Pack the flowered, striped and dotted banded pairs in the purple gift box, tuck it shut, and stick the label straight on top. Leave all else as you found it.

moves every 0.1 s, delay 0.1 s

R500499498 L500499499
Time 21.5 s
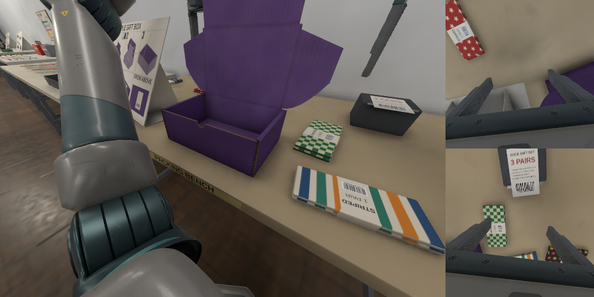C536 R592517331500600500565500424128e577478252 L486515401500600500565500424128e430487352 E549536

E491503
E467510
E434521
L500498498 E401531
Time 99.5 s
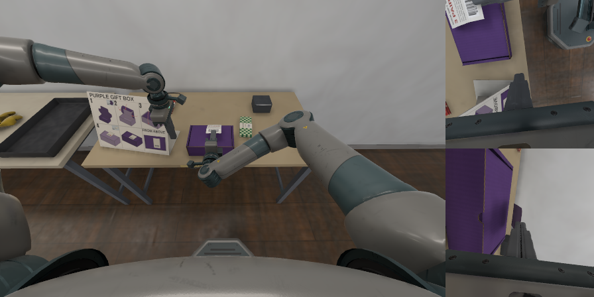C552 R489634382500517599499401517000e562586338 L447624366500600500501500400000e381526322 E500552

L556486545e560503532
R500499499 L556487546e562504529
L557489546
L557492546
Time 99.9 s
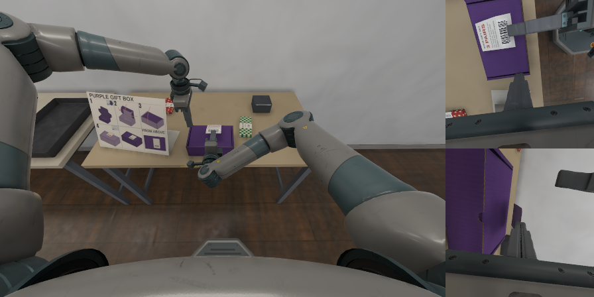C552 R489634381500517599499401517000e561586337 L464620380500600500500500400000e399526332 E500552

L556498545
L553507542
R501499499 L541516533e558527515
L527522521e542524510
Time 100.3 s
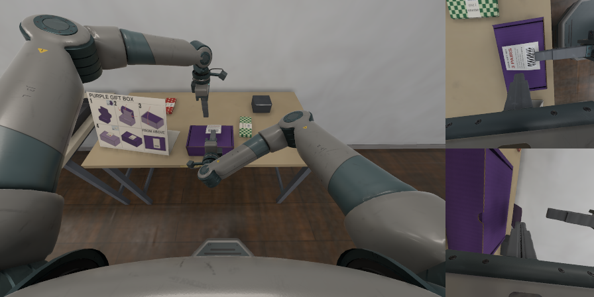C552 R489634382500517599499401517000e561586337 L482619395500600500500500400000e420531339 E500552

L513518510
L505510504
hold
hold
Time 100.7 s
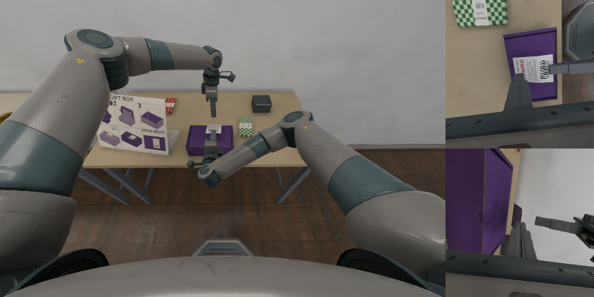C552 R489634381500517599499401517000e561586337 L488625401500600500500500400000e430536342 E500552

hold
R501508499500500501500 L500508498
R502517498500501501500 L500517497
R502521496 L500526496
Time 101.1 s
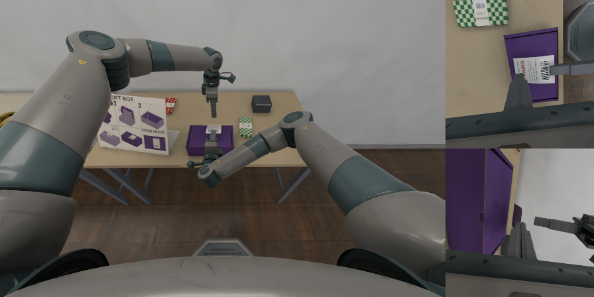C552 R489635382500517599500401517000e561586337 L489627401500600501500501400000e430537342 E500552

R501520495e496513495 L500529496
R500517495 L500531496
R500515494 L501531495
R500510495 L500531496e507520502
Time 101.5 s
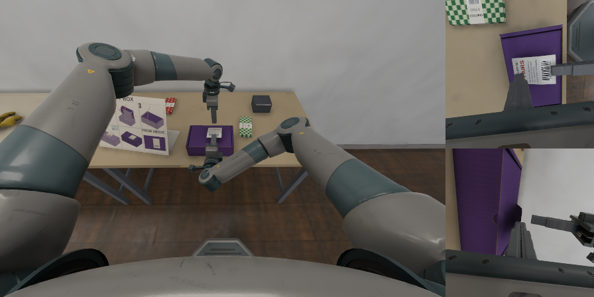C552 R489641380501517599500401517000e560590335 L489636400500600501500501400000e431542342 E500552

L500531496
L500526497500500500500
L500521497
L500515498
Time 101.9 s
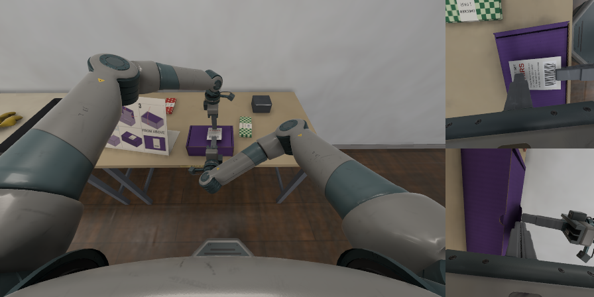C552 R489644380501517599500401517000e560592335 L489646399500600500500500400000e432548343 E500552

L500511498
L500507499
hold
L500503499
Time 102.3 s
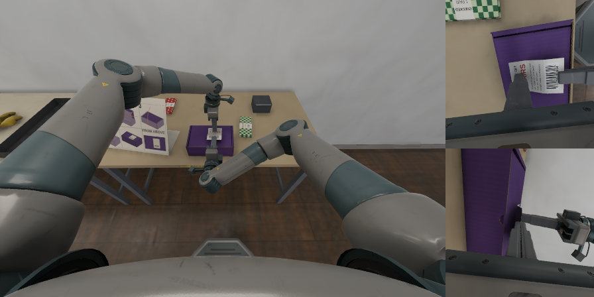C552 R489644380501517598500402517000e560592335 L489650399500600500500500400000e432551343 E500552

hold
hold
R500498498501500500512
hold
R500499499
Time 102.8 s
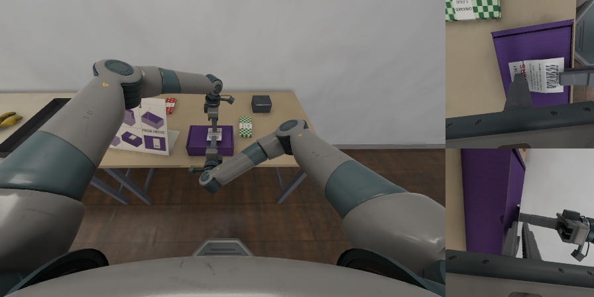C552 R489644380501517599500401517012e560592335 L489650400500600500500500400000e432551343 E500552

hold
R500499495500498500500
R500498487500495500500e514507497
R501496479500492500500e523512494
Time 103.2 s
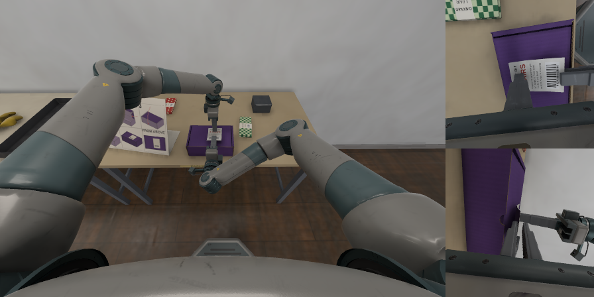C552 R489644379500517599500401517012e560593335 L489650400500600501500501400000e432551343 E500552

R503495473500490500500e530515492
R506491471500489500500e537515490 L500499498
R511486472500488500500e547514488 L500492497
R517482473500487500500e556512485 L500488490
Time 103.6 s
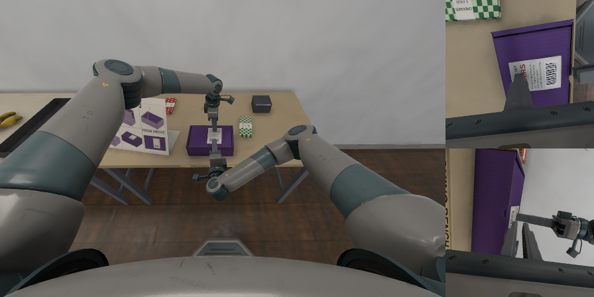C552 R490642371490517598498402517012e568596333 L489649400500600501500501400000e432551343 E500552

R521478475501487501500e557502488 L500488479
R522478476501488501500 L500494472
R519480479501489500500 L500502473
R514485484501492500500 L499508480
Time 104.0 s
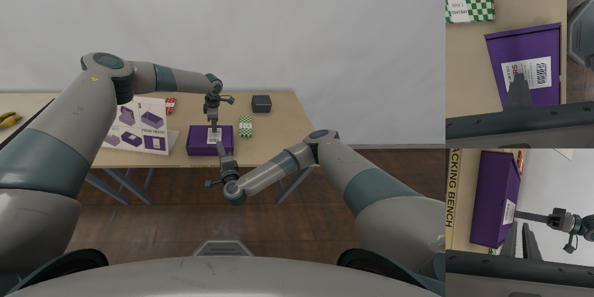C552 R496635363476517595496402517012e585598329 L489647394500600501500501400000e428547343 E500552

L499511488
R503495496 L500510494e502506500
R501498498 Le503504500
hold
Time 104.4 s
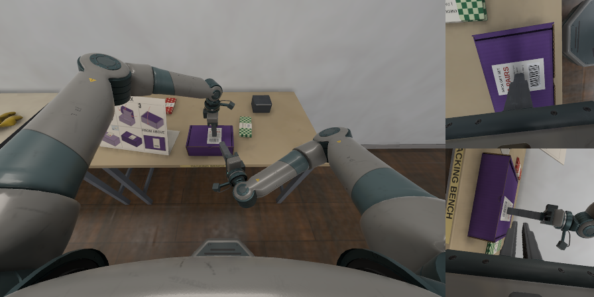C552 R499633360471517594495401516012e592595328 L488650390500600501500501400000e426548342 E500552

hold
L500499498
L500492497
L500488490
L500489478
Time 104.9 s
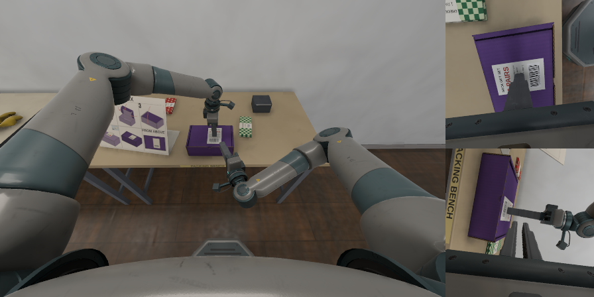C552 R499633360471517594495401516012e592595328 L488649390500600500500500400000e426547342 E500552

L500495472e490491498
L499502473e493496499
L499507481e498501500
L500511489
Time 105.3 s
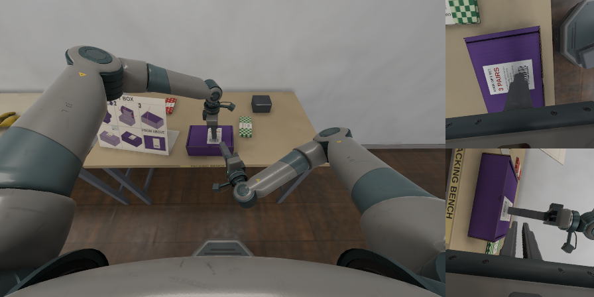C552 R499633360471517594495401516012e592595328 L489647383500600501500501400000e423543342 E500552

L500510494
hold
hold
hold
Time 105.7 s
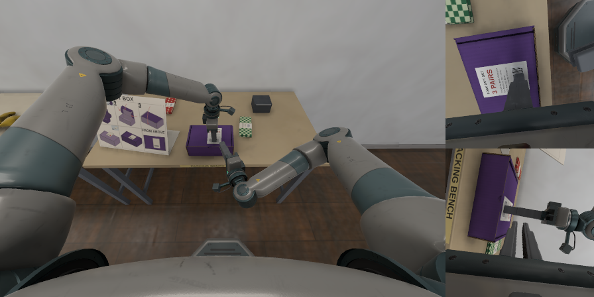C552 R499633360471517594495401516012e592595328 L489650381500600501500501400000e423544342 E500552

L500500498
L500496498
L500492498
L500488498
L500488498
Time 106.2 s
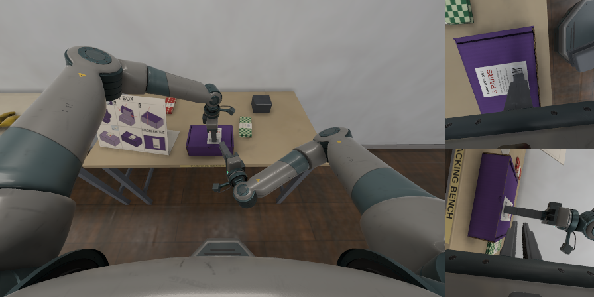C552 R499633360471517594495401516012e592595328 L489649380500600501500501400000e423543341 E500552

hold
L499496499
hold
hold
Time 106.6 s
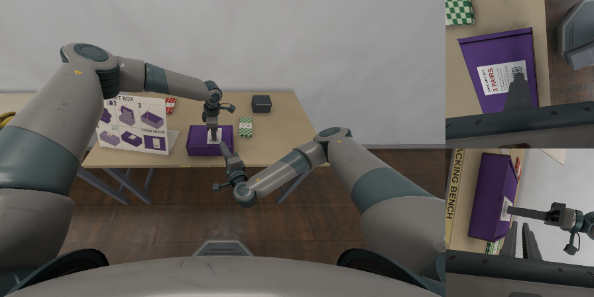C552 R499632360471517594495401516012e592595328 L489647380500600500500500400000e422542341 E500552

hold
hold
R499499499 L499499499
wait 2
R503496499500500500540 L496489498500500500540
R509492499500500500540 L492478497500500500540
R516486498500500500540 L486462496500500500540e484475494
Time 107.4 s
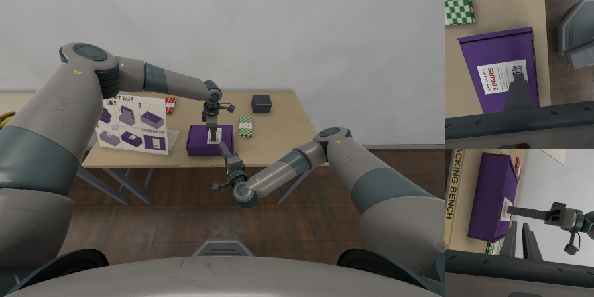C552 R499632360471517594495401516027e592595328 L488646380500600500500500400000e421542341 E500552

R522482498500500500518 L483451493500501500539e480469492
R525479498 L481444493e477465489
R525479499 L480443492e477467488
R521483499 L482451494e481473489
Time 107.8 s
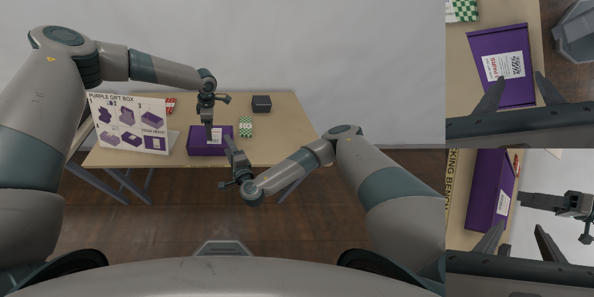C552 R505628360471517594495401516070e599591327 L483633379500600501499501400070e415532339 E500552

R516487499 L486462495e485480491
R509491499 L491477496
L496488497
hold
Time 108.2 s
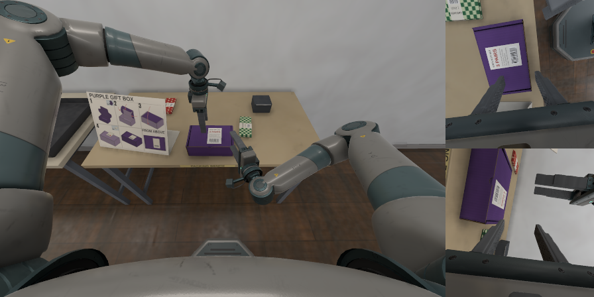C552 R511623360471517594495401516070e605586327 L478619378500600501499501400070e409524335 E500552

hold
hold
hold
L500499499
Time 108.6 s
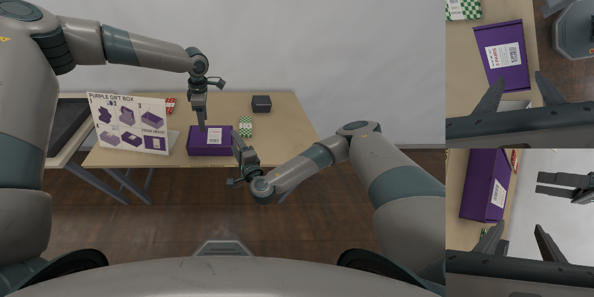C552 R511623360471517594495401516070e606586326 L478618377500600500499500400070e409524335 E500552

hold
hold
L500499499
hold
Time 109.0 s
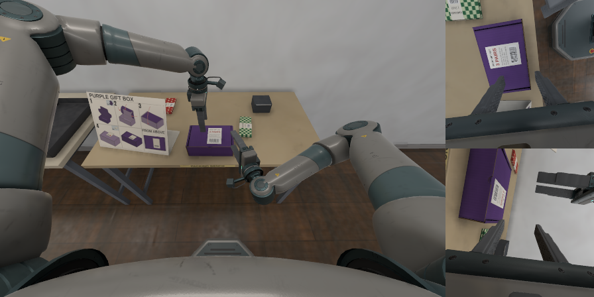C552 R511623360471517594495401516070e605586326 L478618378500600500499500400070e409524335 E500552

hold
hold
hold
hold
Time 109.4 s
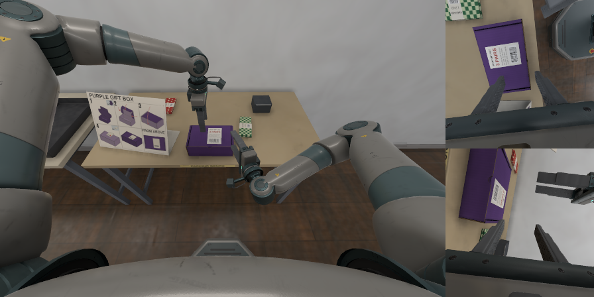C552 R511623360471517594495401516070e605586326 L478618378500600500499500400070e409524335 E500552

done
